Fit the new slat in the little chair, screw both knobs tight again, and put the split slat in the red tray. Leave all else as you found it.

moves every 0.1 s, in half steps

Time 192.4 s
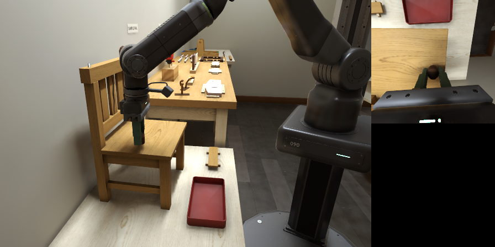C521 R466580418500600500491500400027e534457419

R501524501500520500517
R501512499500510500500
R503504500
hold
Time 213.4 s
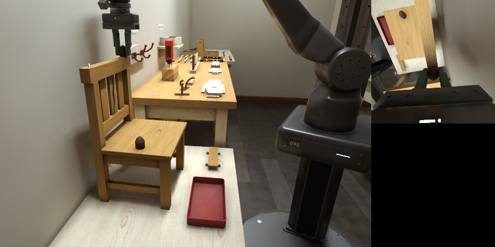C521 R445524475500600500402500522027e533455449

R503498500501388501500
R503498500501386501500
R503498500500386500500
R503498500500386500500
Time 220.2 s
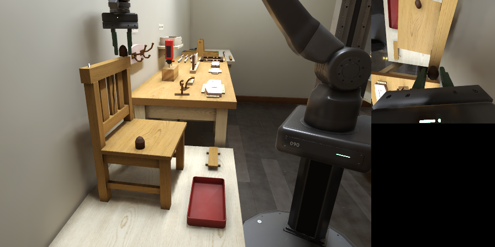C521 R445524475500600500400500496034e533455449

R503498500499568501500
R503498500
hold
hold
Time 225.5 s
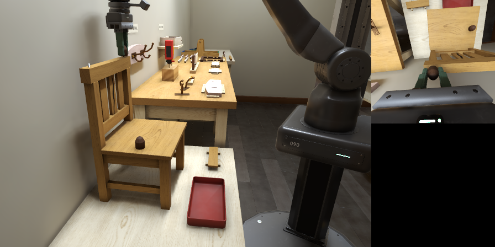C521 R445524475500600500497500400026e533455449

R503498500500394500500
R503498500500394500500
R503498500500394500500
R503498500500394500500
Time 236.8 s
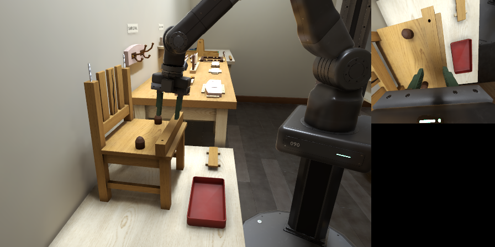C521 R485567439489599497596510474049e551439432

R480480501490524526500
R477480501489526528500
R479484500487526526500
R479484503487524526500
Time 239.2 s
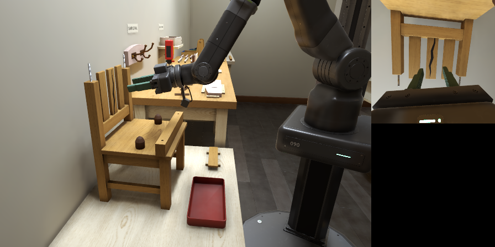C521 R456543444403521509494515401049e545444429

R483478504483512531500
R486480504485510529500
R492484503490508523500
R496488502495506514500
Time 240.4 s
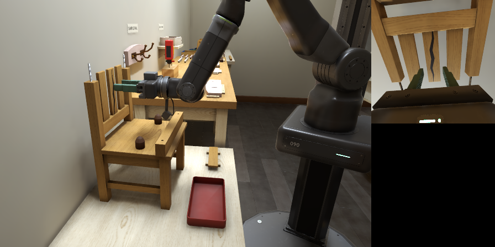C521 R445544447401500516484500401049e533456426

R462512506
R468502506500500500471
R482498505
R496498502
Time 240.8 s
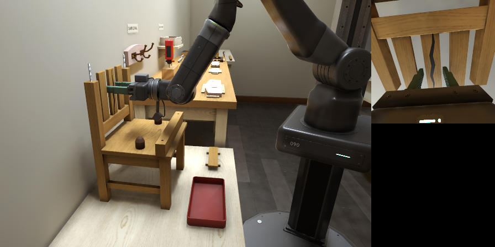C521 R439546448401500516484500401049e530459428

hold
hold
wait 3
R501490499
R501482499
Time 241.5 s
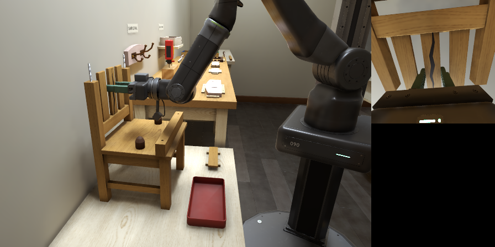C521 R439545448401500516484500401036e531459428

R503474500500500500500
R506468500
R524464497
R548464492499500499500
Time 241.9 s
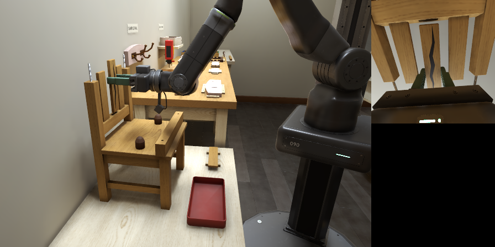C521 R442538447401500516484500401036e535454428

R573480485491496495500
R584498478480494490500
R574512475472492486500
R558516474468492482500
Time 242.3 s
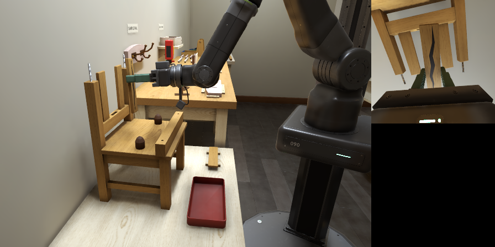C521 R457538442401510511488486402036e544445426

R548520476468494479500
R548518476468494479500
R550518475468494479500
R550518475468496479500
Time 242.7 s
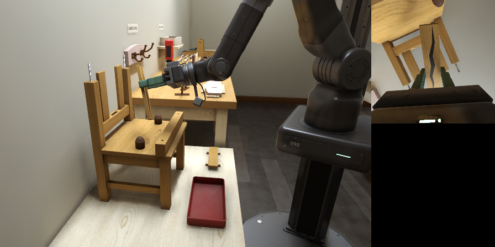C521 R466542438403525503488467406036e552439426

R550518475469498478500
R550518475469500478500
R550522475467502476500
R547524475469502475500
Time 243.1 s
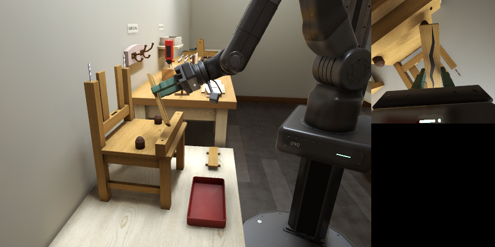C521 R477547431410542495480446418036e559435426

R545526476472504475500
R545528476472506475500
R544530475472508475500
R543532476473508473500
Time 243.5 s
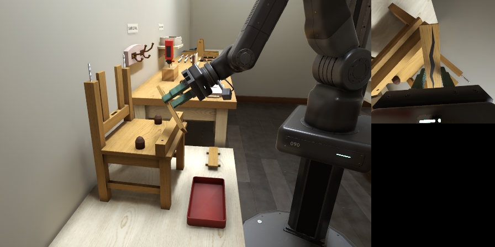C521 R486554426419557488465436432036e563432425

R540536479477510472500
R538538478477510472500
R537540477478512470500
R537542479480514469500
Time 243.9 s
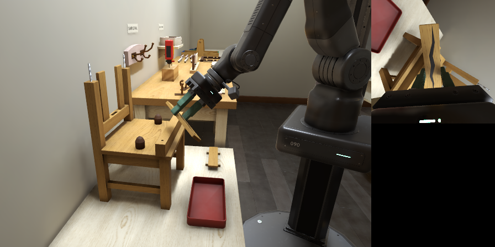C521 R493561422429569485448435445036e563432424

R536542481481516470500
R533544481484518470500
R531546480487518470500
R530546481488518468500
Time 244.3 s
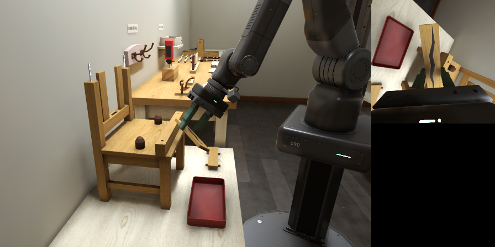C521 R500571418444581484428443460036e561435421

R530548484488520468500
R529550483491522468500
R527552481493522469500
R529552483497522470500
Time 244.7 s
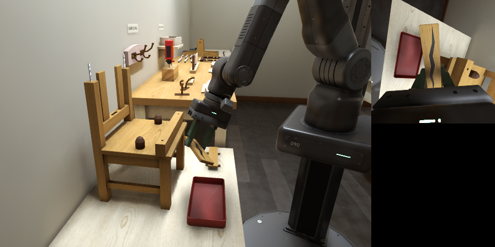C521 R506582415462591485412460476036e554439417

R527552484500524470500
R527552484503526470500
R526554483504526471500
R527554484506526473500
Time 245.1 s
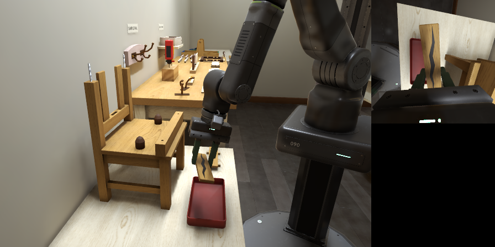C521 R511594411481598491402480493036e547447410

R526552486507526474500
R525548487509524475500
R519536490508518483500
R514522494505512488500
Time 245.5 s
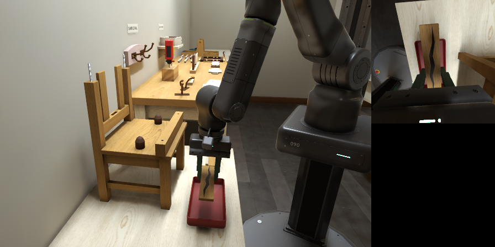C521 R516604409497600499400497510036e541456403

R507510498
hold
hold
hold
R505520521
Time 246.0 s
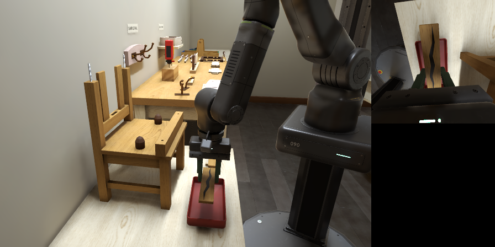C521 R516605408500600500401500512036e540457402

R507544544500498500500
R509564559
R509568559
R507564541
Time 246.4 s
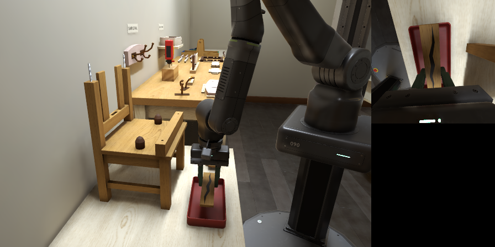C521 R518618419500600500401500511036e529468406

R504556520
R503550505
R501542501500498500515
R500524500
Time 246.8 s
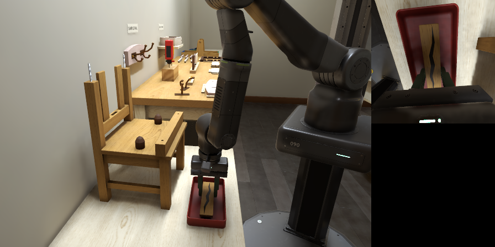C521 R518629421500600500401500511036e523479406

R503508500
R503500500
hold
hold
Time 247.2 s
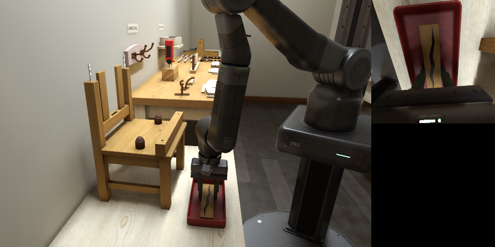C521 R518630421500600500401500510036e522480405

hold
hold
hold
hold
R501474501
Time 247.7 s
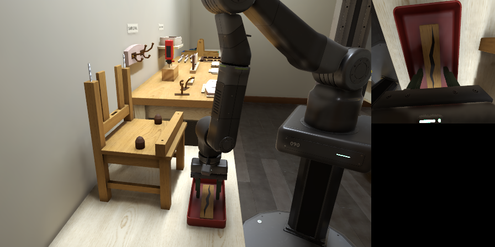C521 R518630421500600500401500510051e522480405

R501446501500500500504
R505424512
R507422531500498497500
R513446560497498492500
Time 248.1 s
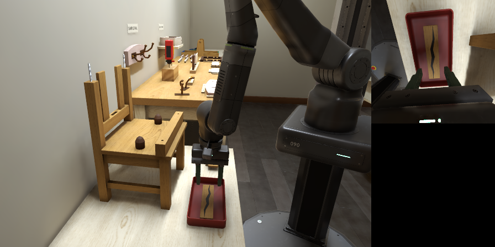C521 R519617424501600500400501510055e528467411

R518476585494498489500
R520490598492498491500
R521492599491498492500
R520492598488500495500
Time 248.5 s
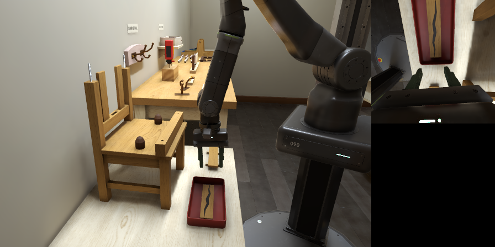C521 R522613444508600494401508508055e527463432

R520494598486502498500
R518494597485502502500
R518492597482504505500
R515492597484504509500
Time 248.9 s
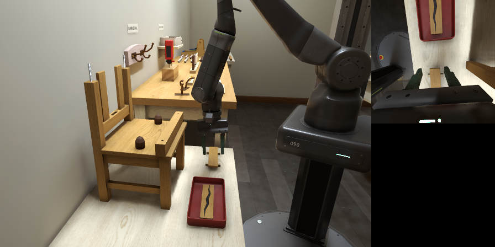C521 R526612464506598482401508509055e529462458

R514492593485504514500
R510494573489502512500
R509496551492500509500
R504498525496500504500
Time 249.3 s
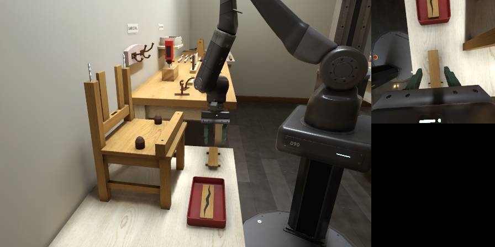C521 R528610481498596473401501511055e535462478

hold
R501500499501500501500
R500500497
hold
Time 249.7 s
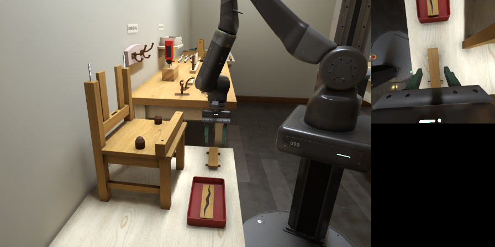C521 R528610482497596473401500511055e536462479

hold
hold
hold
R500500497
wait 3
R500530503
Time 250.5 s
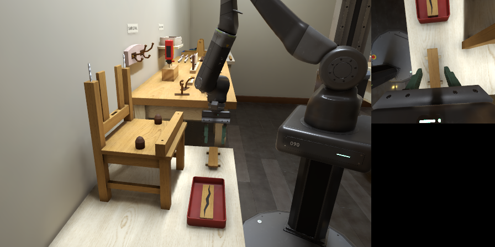C521 R528611481497596473401500511055e536462479

R500558506
R500568506
R500560503500500500500
R500550500
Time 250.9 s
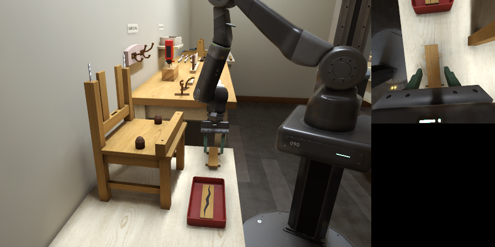C521 R528623482497596472401500511055e530474483

R500540500
R500524500
hold
hold
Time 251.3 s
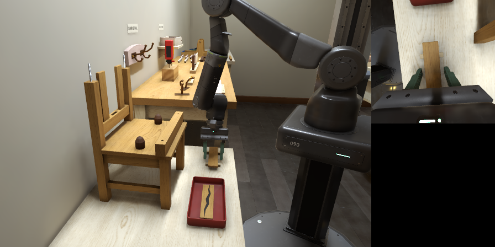C521 R528629483497596473401500511055e527480485

R501498499500500500464
R501500499
hold
hold
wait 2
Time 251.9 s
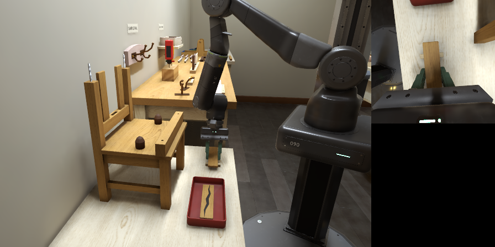C521 R528629483497596472401500511037e527480485

hold
hold
R501470499
R500440497501498501500
R497414492506492505500
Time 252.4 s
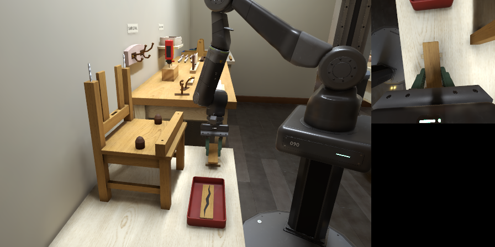C521 R528625483497596473401500511036e530474483

R492406485510484509500
R489412479516478515500
R486428474518474519500
R484436475518472519500
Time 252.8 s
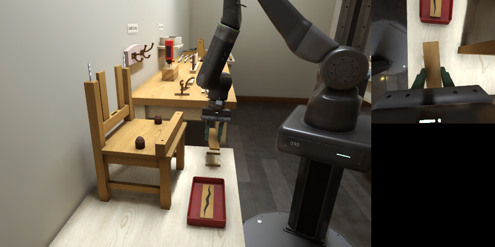C521 R526607479492598481400491498036e538456471

R484438475518472519500
R484438475520474520500
R486438474518474522500
R484438475518474522500
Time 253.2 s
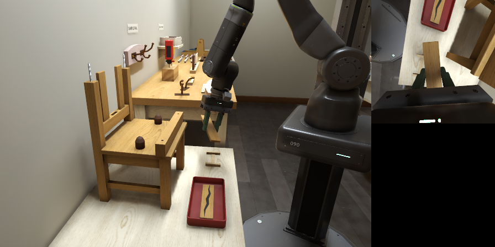C521 R522592474479597493406477473036e547444460

R482438476518474522500
R479440476520474520500
R477442474518474522500
R474446475520474523500
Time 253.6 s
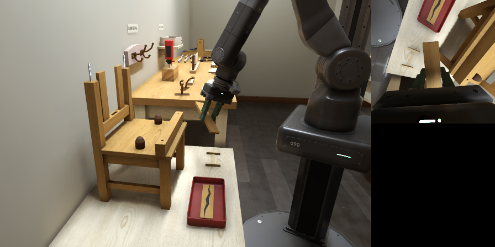C521 R518580468464593500418469452036e558435450

R470446476520476523500
R466448475520476523500
R460450475520476523500
R455452476520476523500
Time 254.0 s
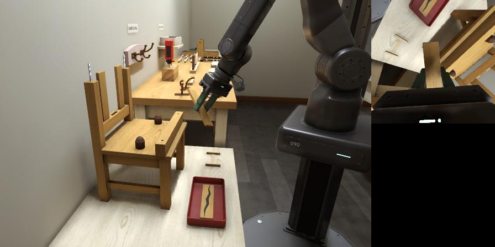C521 R510569464449586506434465434036e566430444

R450454474520478523500
R446456473521478524500
R443458473521478524500
R438460474524480524500
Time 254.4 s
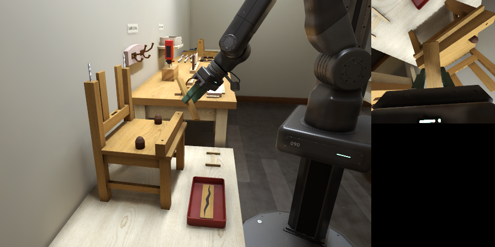C521 R500561459436576508450466420036e568429439

R431462476524482524500
R423466475524482524500
R418470475524484524500
R415474475526486525500
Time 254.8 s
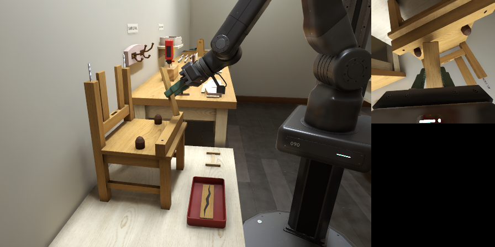C521 R482553454421560511468476408036e563431436

R412474475527486527500
R411474477527488527500
R411472477527490527500
R411474477526492525500
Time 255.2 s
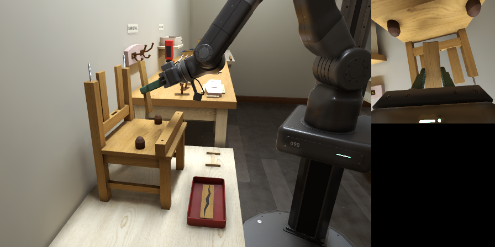C521 R463548449410542514480490403036e553438431

R411478480524494524500
R417490491517496517500
R429502501508498509500
R444510506
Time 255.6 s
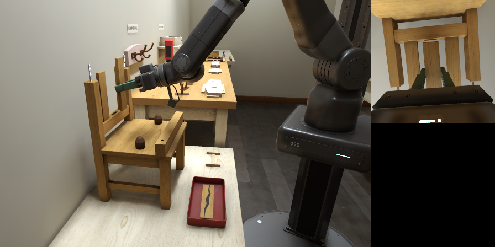C521 R447546446405529515484500401036e543446429

R456514507
R475510504
R490504502
hold
